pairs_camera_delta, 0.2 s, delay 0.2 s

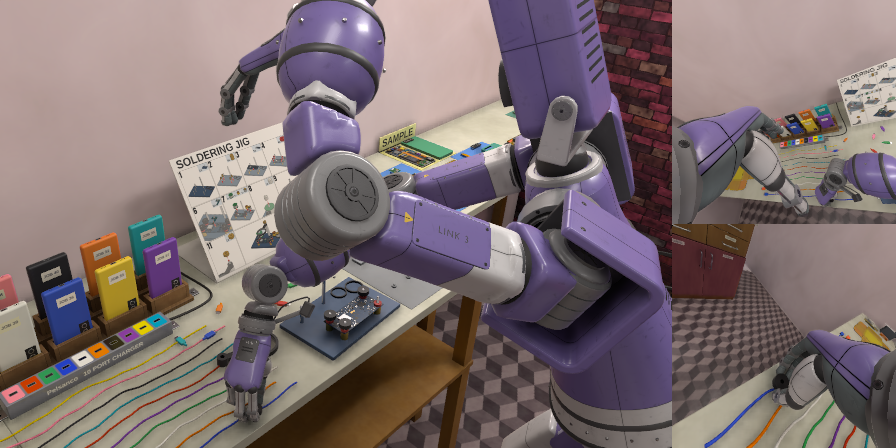R -145 326 1118, -3 85 52, -27 49 -83, 21, tips 15 29 124, 24 65 125, 7 64 125, -10 41 66. L -87 -148 886, -3 85 52, 94 20 -27, 96, tips 15 12 123, 21 -106 124, 4 -106 125, -13 -107 122. Base. Camera 877, 3 -85 -52

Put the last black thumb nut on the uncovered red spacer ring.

R: position x=+5 y=-18 z=-5 rotation rx=+0.0 ry=+0.4 rz=+0.3 grip=-16 thumb thumb_x=+1 thumb_y=+7 thumb_z=-2 index index_x=+0 index_y=-4 index_z=-1 middle middle_x=+0 middle_y=-3 middle_z=-1 ring ring_x=+0 ring_y=+0 ring_z=-5 | L: position x=+0 y=+0 z=+0
